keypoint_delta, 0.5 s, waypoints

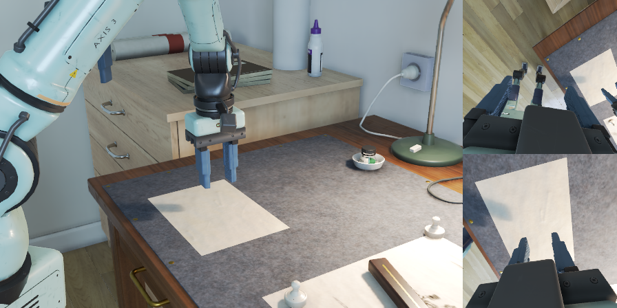R -35 395 883, 1 100 2, 89 -1 45, 41. L -295 232 1015, 0 100 0, 96 0 -27, 94. Camera 464, -1 37 93, 100 3 0

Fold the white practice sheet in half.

R493505497500498494498500498 L500500500
